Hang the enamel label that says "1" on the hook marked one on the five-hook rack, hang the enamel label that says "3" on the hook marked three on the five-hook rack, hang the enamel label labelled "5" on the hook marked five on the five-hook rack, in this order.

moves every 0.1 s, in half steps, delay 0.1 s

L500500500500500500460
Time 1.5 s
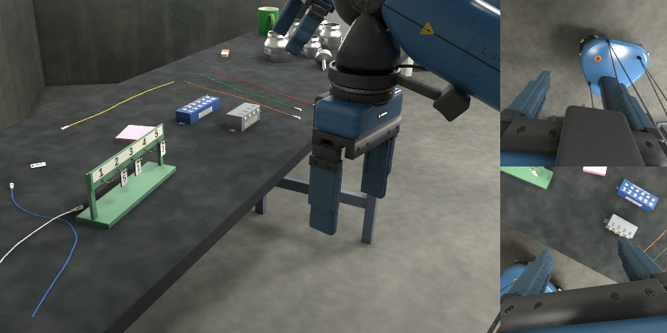C526 R518557503452588504483486598094e610535463 L529575377500600500566500575094e601542351

L494500506502498504460
L488500513502498510460
L474500528502498516500
L457502545503498523460
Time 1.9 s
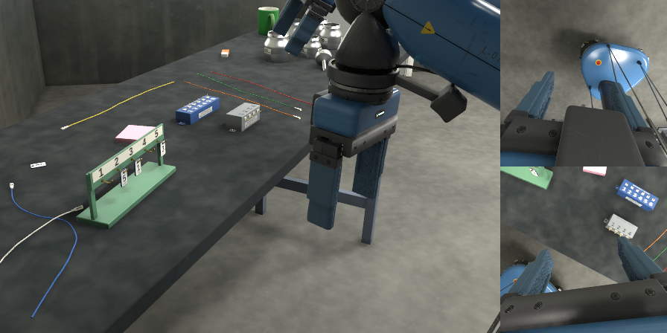C526 R518557503452588504483486598094e610535463 L526575380493600501564504576068e600542350

L443502559508498527463
L434502570511498527500
L433502574510496524500
L433502577512494522500
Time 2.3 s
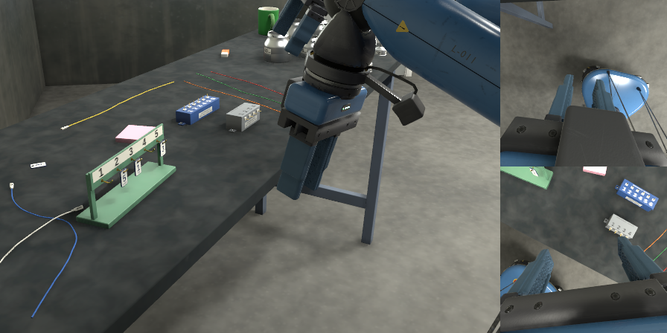C526 R518557503452588504483486598094e610535463 L514576393476597506562511578031e594543349

L431502578515494522500
L430500577516492521500
L434500575516492518500
L434500575516492518500
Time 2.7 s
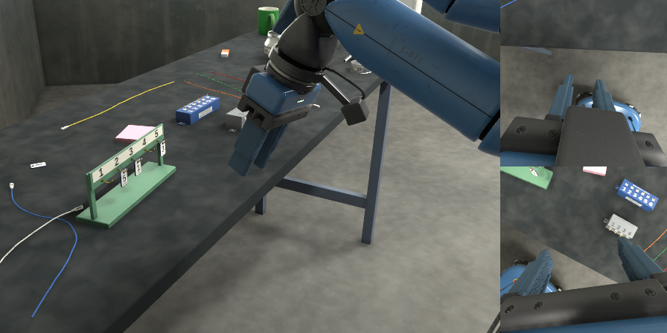C526 R518557503452588504483486598094e610535463 L499576410461591513555512582031e584545354

L431500575516490518500
L434502575516490515500
L435510574514490514500
L438522571513490510500
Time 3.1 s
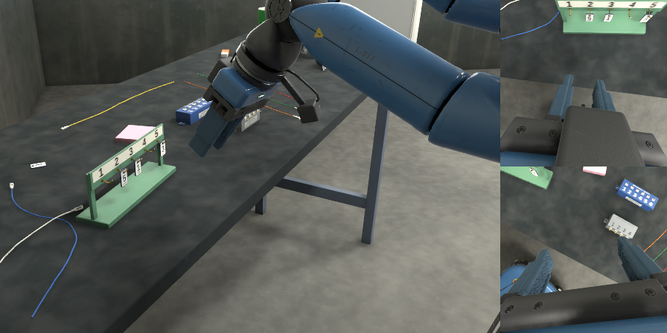C526 R518557503452588504483486598094e610535463 L484577426449584520548509587031e574546362

L445540561509490505500
L453560552504490501500
L464564541506490500500
L474554530509490503500
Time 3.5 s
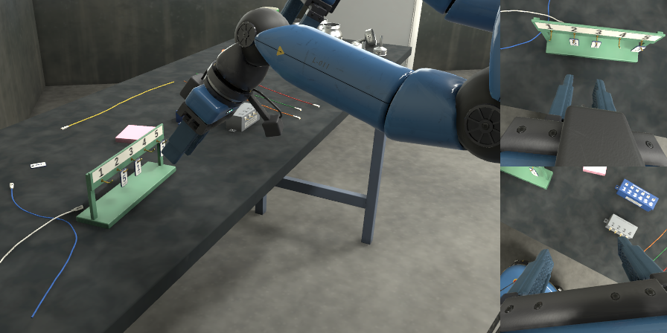C526 R518557503452588504483486598094e610535463 L472588440445581520541505591031e564544372

L482538519509492505500
R501498499 L489522512509494505500
L494512506506496503500
hold
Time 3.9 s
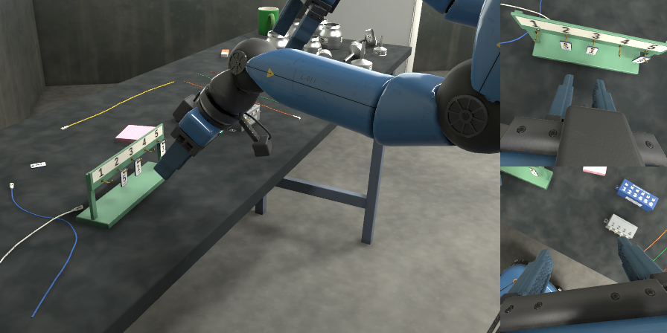C526 R518557503452588504483486598094e610535463 L469595444441578521535501594031e560543375

hold
hold
L496502502
L492506503
L483508509
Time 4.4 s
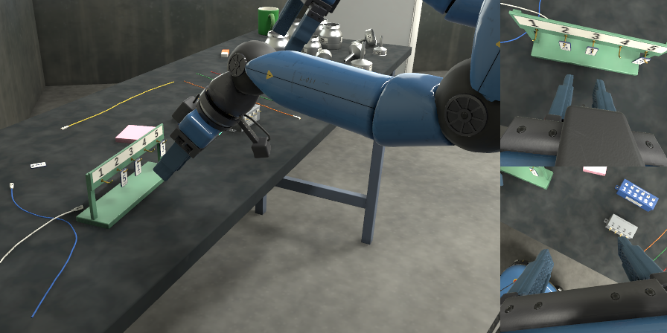C526 R518557503452588504483486598094e610535463 L468596444441578522535500594031e560543376

L476512513
L469516515
L465516516
L468512516
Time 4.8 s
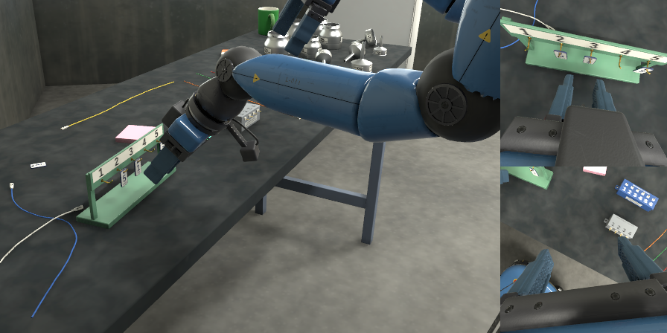C526 R518557503452588504483486598094e610535463 L463599447441578522535500594031e555541380

L473510513
L482506508501500501500
L487502505501500501497
L493502502
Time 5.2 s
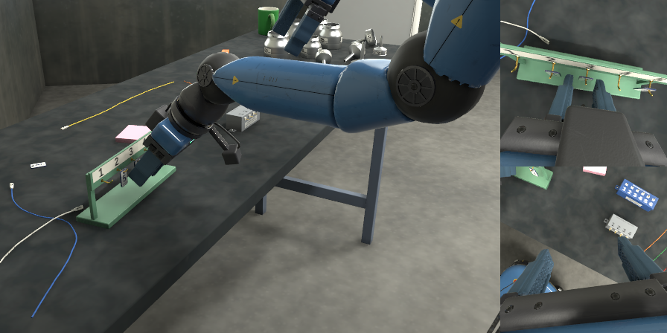C526 R518557503452588504483486598094e610535463 L457602450441578522535500594031e549538384

L496500502
hold
L500498500500500500497
hold
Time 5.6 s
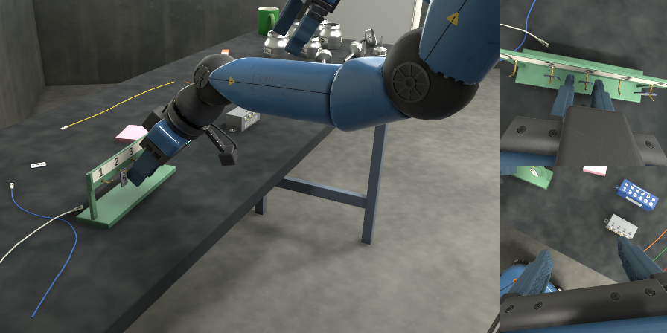C526 R518557503452588504483486598094e610535463 L456602450441577522535500594028e548538385

L500500500500500500497
hold
L500500500500500500497
hold
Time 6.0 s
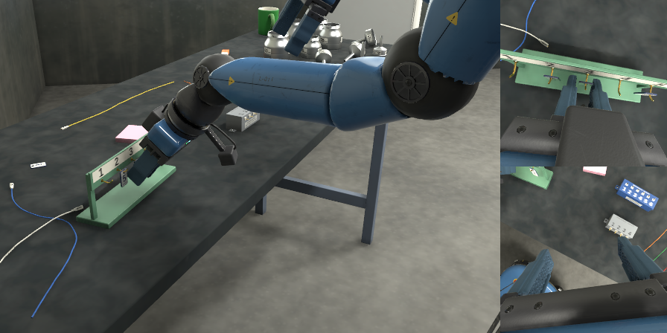C526 R518557503452588504483486598094e610535463 L456602450441577522535500594022e548538385

L501498499500500500497
hold
L500500500500500500497
L500500500
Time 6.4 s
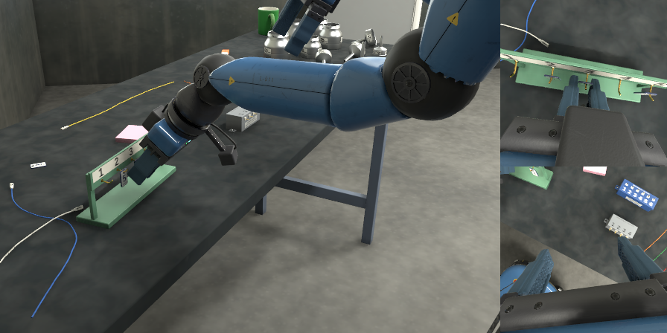C526 R518557503452588504483486598094e610535463 L456602450441577522535500594018e548538385

L500498500500500497500
L503498500497500489500
L506498500492500479500
L508500497489500473500
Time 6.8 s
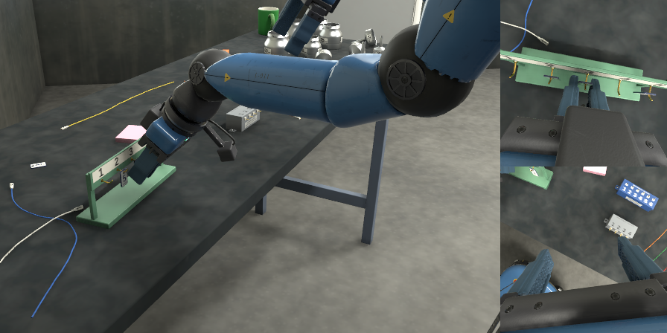C526 R518557503452588504483486598094e610535463 L456602450446581521535500594018e547537385

L508498497489500473500
L510496496489500473500
L510494496491502475500
L510494496492500479500
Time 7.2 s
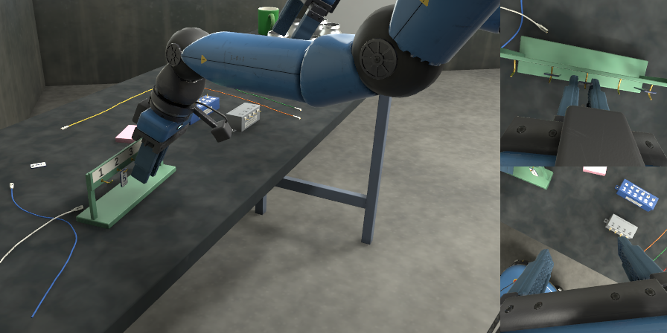C526 R518557503452588504483486598094e610535463 L458601449463592514535500594018e541533390

L508494497494500486500
L507494498
L506492497
L507490496
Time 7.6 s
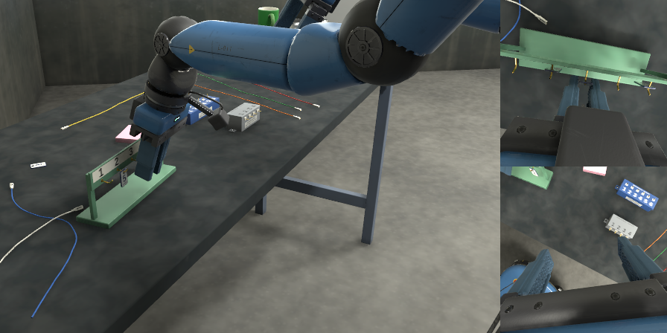C526 R518557503452588504483486598094e610535463 L460600449471595511536500593018e537531392

L508490494
L507488484
L503486470
L490492446
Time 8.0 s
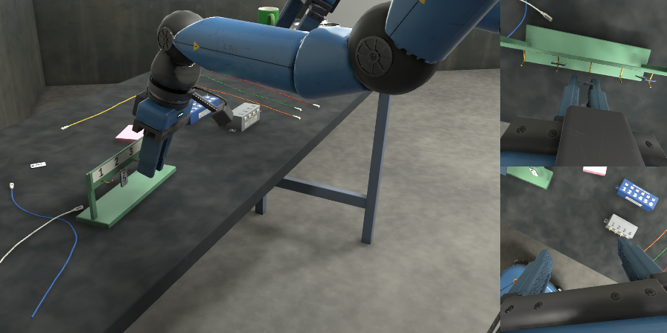C526 R518557503452588504483486598094e610535463 L461597445471595511536500593018e540534388

L476498430
L473502430
L477502443
L482504464
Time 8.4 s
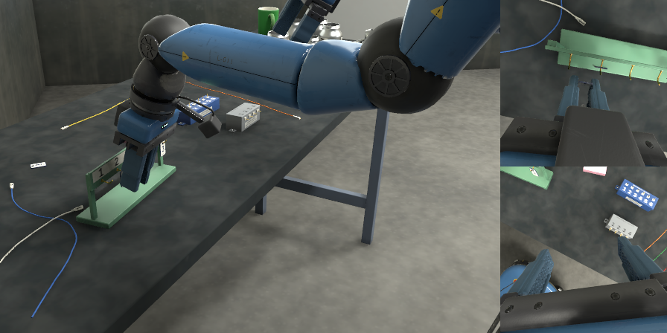C526 R518557503452588504483486598094e610535463 L457597432471595511536500593018e541536383

L485504483
L493502496
hold
hold
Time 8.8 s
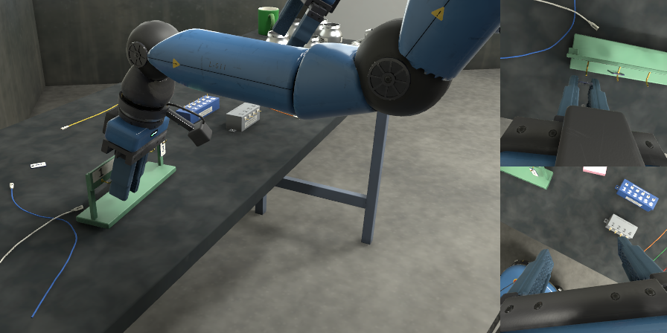C526 R518557503452588504483486598094e610535463 L454598428471595511536500593018e540536381

hold
L497502500
L493504502
L492506503
L493508502
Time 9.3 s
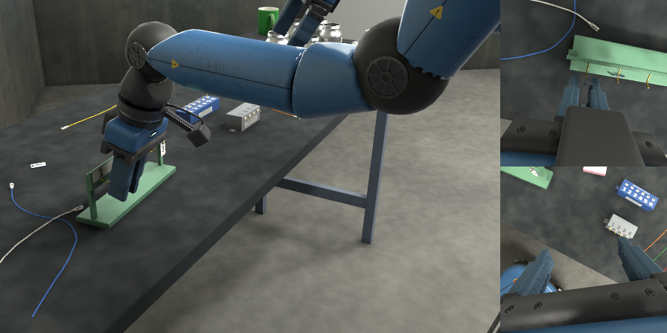C526 R518557503452588504483486598094e610535463 L453598428471595511536500593018e539535382

L493508502
L494506503
L494504503502500504500
L494504503503500508500
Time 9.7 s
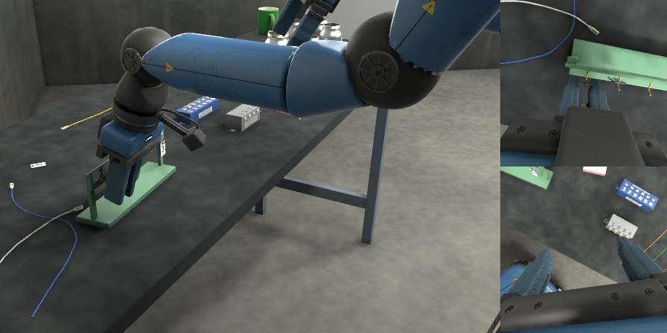C526 R518557503452588504483486598094e610535463 L452600429471595511536500593018e537534383

L494504503507500515500
L492504503509500522500
L492504503511500527500
L492500503511500529500
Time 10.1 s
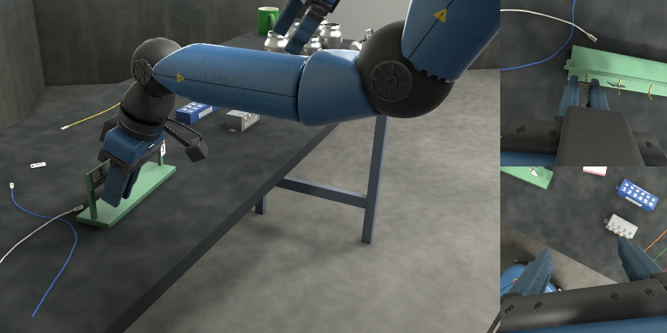C526 R518557503452588504483486598094e610535463 L450601430461591515536500593018e541537381

L492500503511500527500
L493500502510500524500
L499500501506500514500
hold
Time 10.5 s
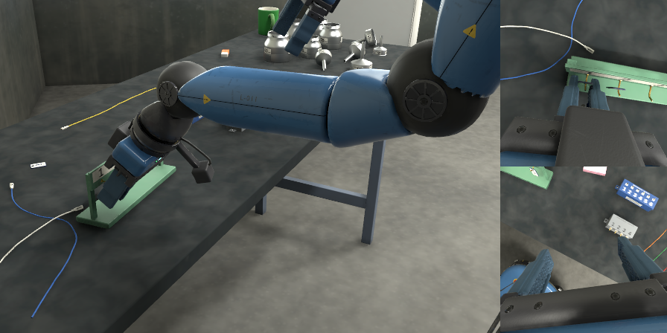C526 R518557503452588504483486598094e610535463 L448602430444580522536499593018e549540377

hold
L500500500
L500500500500500500513
hold
hold
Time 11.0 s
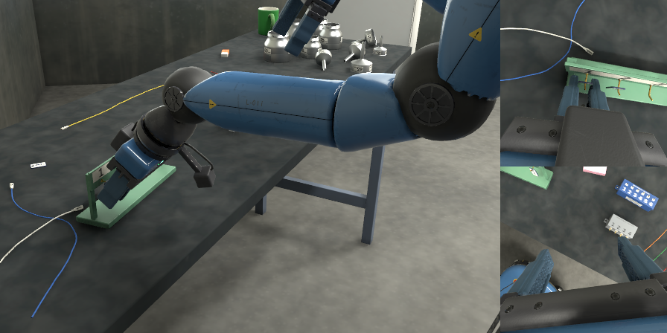C526 R518557503452588504483486598094e610535463 L448602431442578522536500593019e549540376

hold
L501500499
L508496497
L520492494
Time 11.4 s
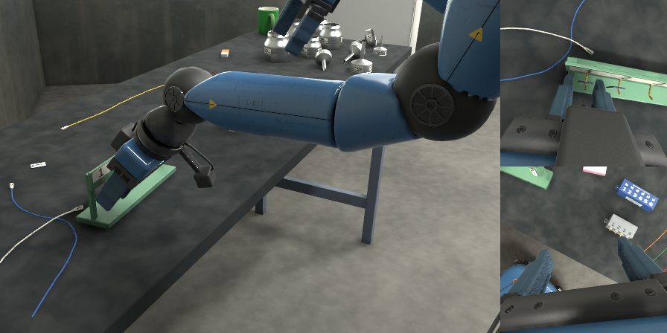C526 R518557503452588504483486598094e610535463 L449602430442578522536500593031e550541376

L535486498
L550484509
L548490540500500503500
L537496571
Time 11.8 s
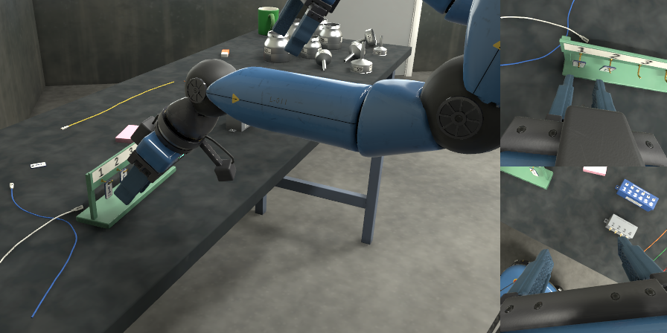C526 R518557503452588504483486598094e610535463 L458599434441578523536500593031e557543374

L532500585
L530500587
L530500587
L532498583
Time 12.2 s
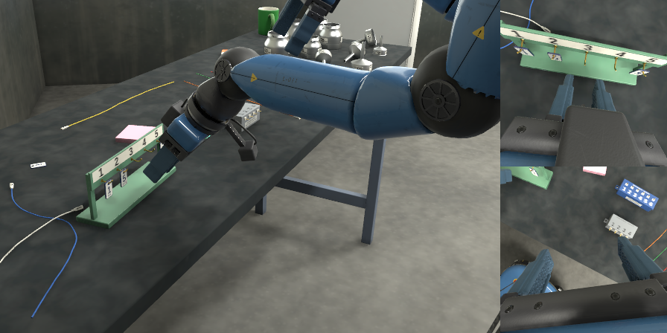C526 R518557503452588504483486598094e610535463 L464599451441578522535500594031e555541380

L527498570
L520498555
L512498536
L503500523
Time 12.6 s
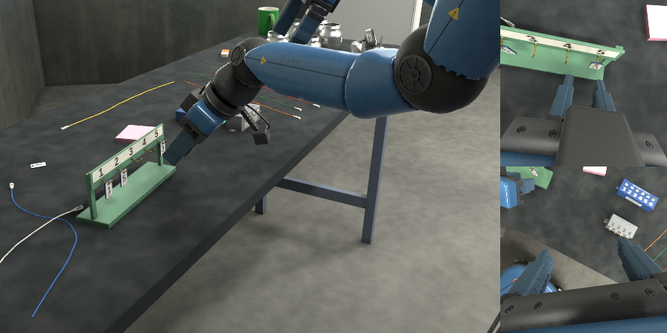C526 R518557503452588504483486598094e610535463 L469599465441578522535500594031e552538389

L499500510
hold
hold
hold
hold
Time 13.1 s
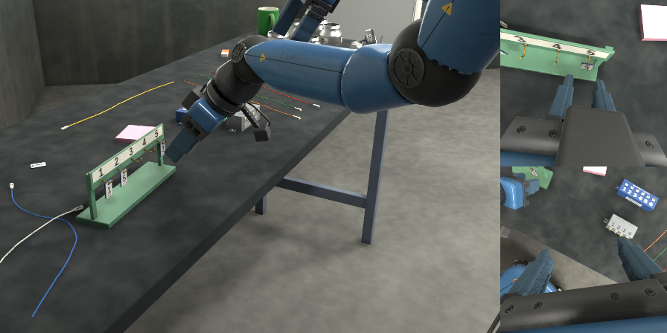C526 R518557503452588504483486598094e610535463 L469599467441578522536500593031e552537392

L490506504
L480512509
L473512511
L472510509500500500497
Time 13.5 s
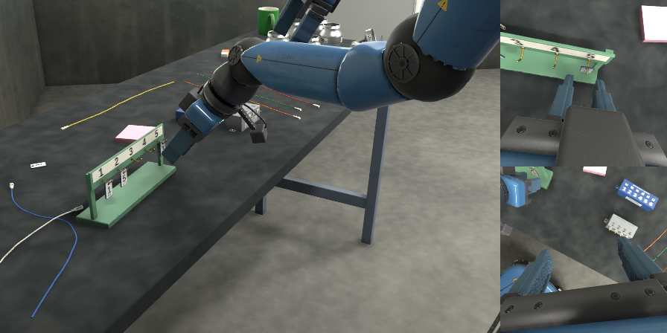C526 R518557503452588504483486598094e610535463 L467600468441578522536500593031e548534395

L482506508
L494500503
L500498500
L501500499500500500497
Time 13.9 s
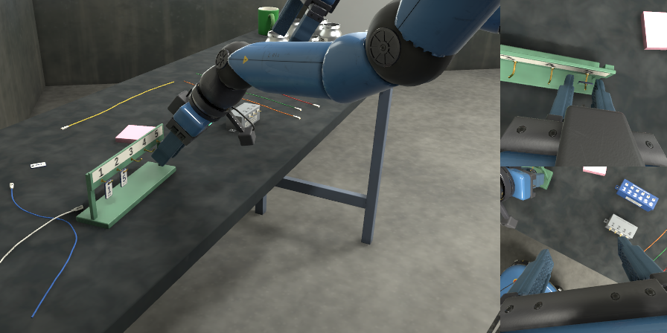C526 R518557503452588504483486598094e610535463 L463602470441578522536500593028e546532397

hold
L500498500500500500497
hold
L500500500500500500497
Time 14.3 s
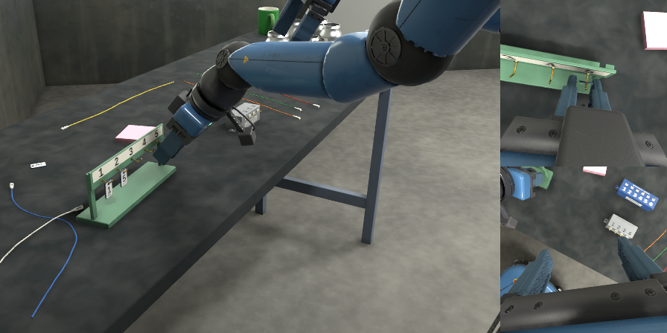C526 R518557503452588504483486598094e610535463 L463602470441578522536500593022e546532397

hold
L500498500500500500497
hold
L501500499499500499500
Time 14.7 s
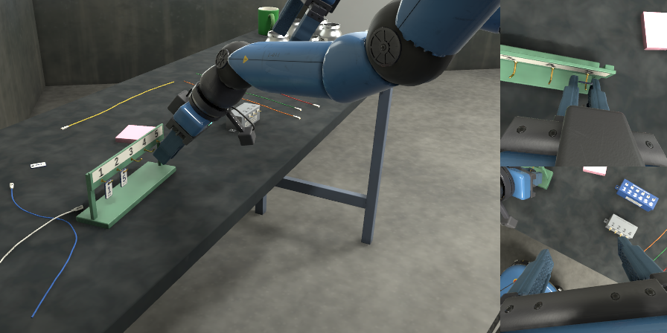C526 R518557503452588504483486598094e610535463 L463602470441578522536500593018e546532397

L501500499495500487500
L504498498492500476500
L508496497489500471500
L511498497486500468500
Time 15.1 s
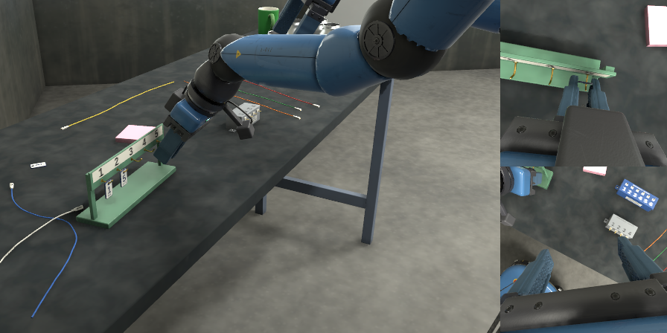C526 R518557503452588504483486598094e610535463 L464601469449584520535500593018e543530399

L511496497486500468500
L510494496489500471500
L510492496491500478500
L508492497493500485500
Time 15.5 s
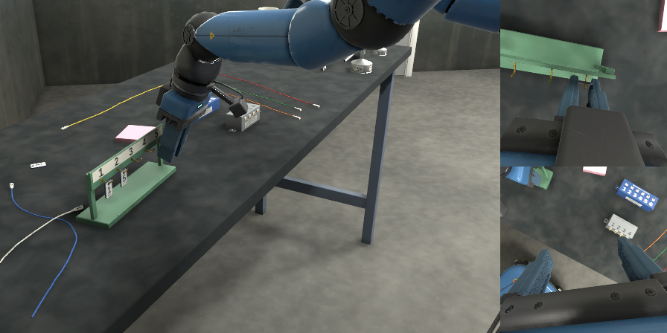C526 R518557503452588504483486598094e610535463 L466601469470595512536500593018e535523405

L508494497
L506492497
L508492497
L507488496
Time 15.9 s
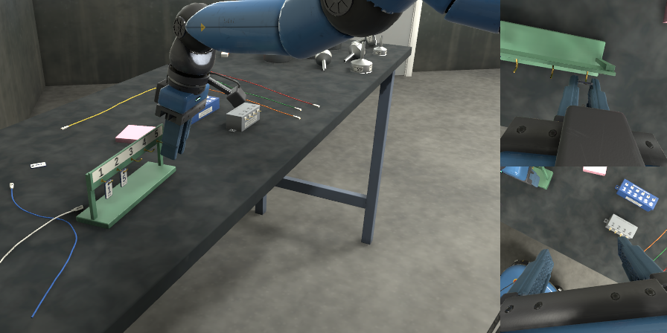C526 R518557503452588504483486598094e610535463 L468599468476597508536500593018e534522406

L508488483
L505488469
L490492446
L474496428
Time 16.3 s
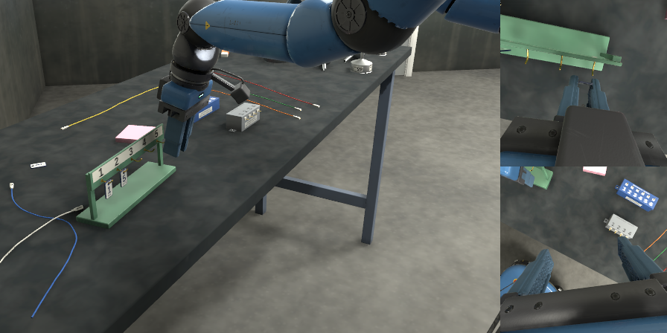C526 R518557503452588504483486598094e610535463 L469597464476597509536500593018e537526402

L473500430
L476502444
L481504465
L485506483
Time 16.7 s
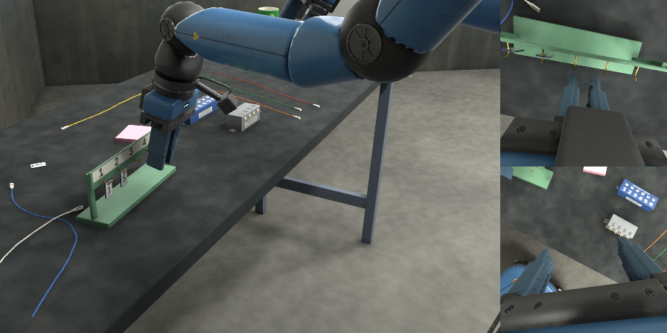C526 R518557503452588504483486598094e610535463 L463597449476597509536500593018e537531392

hold
L499500499
hold
hold
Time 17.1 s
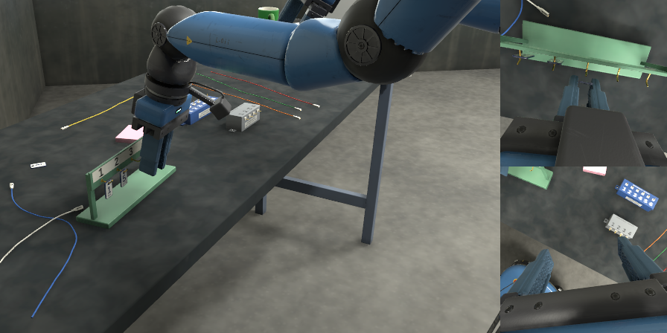C526 R518557503452588504483486598094e610535463 L462597448476597509536500593018e537531392

L497502500
L496506502
L494508503501500499500
L492508503
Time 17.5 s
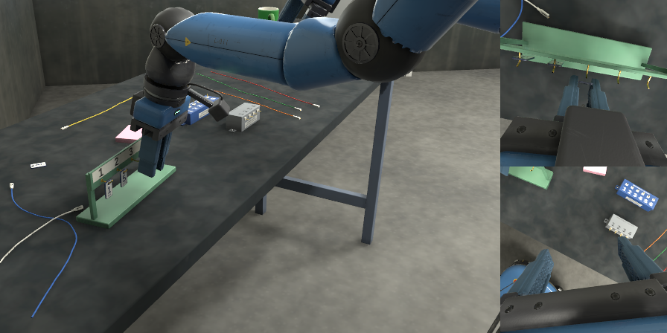C526 R518557503452588504483486598094e610535463 L461598448477597509536500593018e536530393

L492506503
L494506503
L496506502502500504500
L494504503503500511500
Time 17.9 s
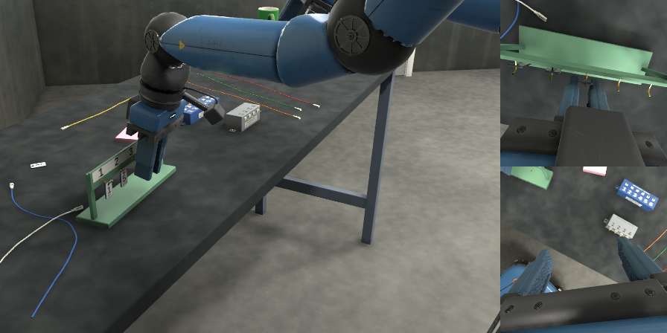C526 R518557503452588504483486598094e610535463 L459600449477597509536500593018e534528394

L494502503506500517500
L493504502509500522500
L490504502511500527500
L490502504512500528500
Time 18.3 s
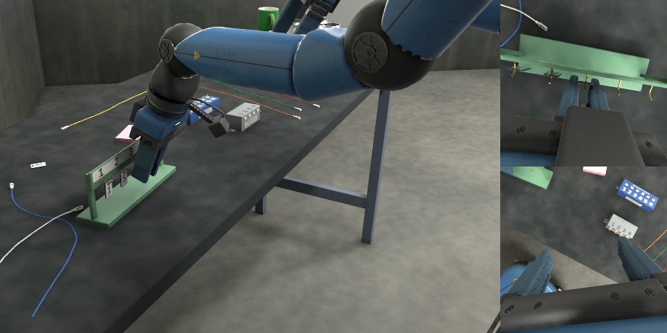C526 R518557503452588504483486598094e610535463 L458601449463592514536500593018e539532391

L493500504511500527500
L496502502509500525500
hold
L500500500502500504500
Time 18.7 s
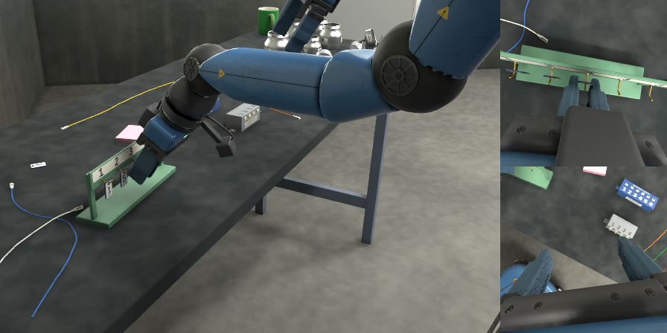C526 R518557503452588504483486598094e610535463 L456602450447582520536500593018e546537386

hold
hold
L500498500500500500513
hold
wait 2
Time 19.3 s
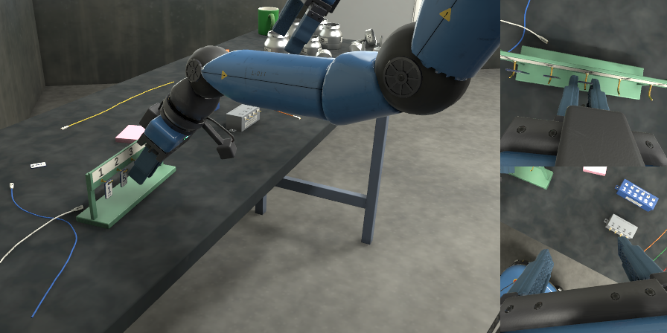C526 R518557503452588504483486598094e610535463 L456602450446582521536500593018e546537386

hold
hold
L511494488501500501500
L536482468503500506500
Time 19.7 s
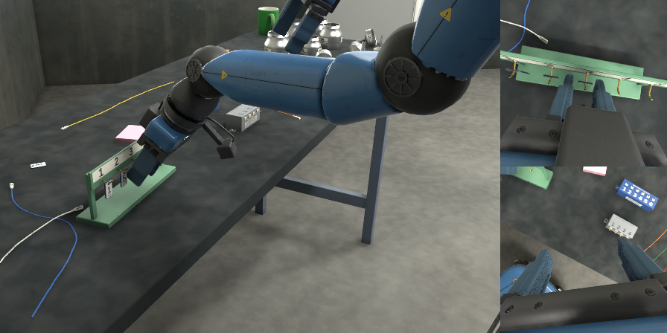C526 R518557503452588504483486598094e610535463 L456602450446582521536500593031e547537386

L533482451503498508500
L500490442503498508500
L479498452502500507500
L485502478
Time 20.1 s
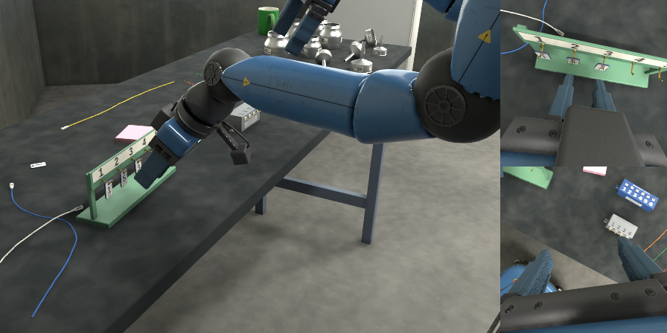C526 R518557503452588504483486598094e610535463 L460598440442578522535500594031e555542377

hold
hold
hold
hold
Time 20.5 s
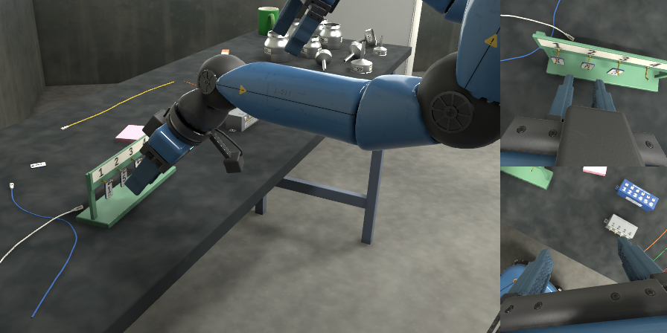C526 R518558503452588504483486598094e610535463 L458599438441578522535500594031e556542376

hold
L501498499
hold
hold
